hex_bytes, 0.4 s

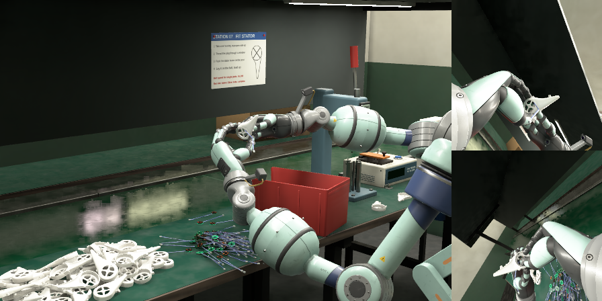R 54 268 1570, -49 4 -87, -86 11 49, 0, tips 15 36 125, 16 58 126, 6 43 74, -10 40 66. L 38 277 1544, 42 -38 82, 86 46 -23, 33, tips 15 -20 125, 24 -69 125, 7 -68 125, -11 -43 56. Camera 539, 0 20 98, 100 0 0

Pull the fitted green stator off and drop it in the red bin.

7F881F844800800800FFF800800800800800800800800800800800800800800800800800800D11800800800800800800800800800800800800
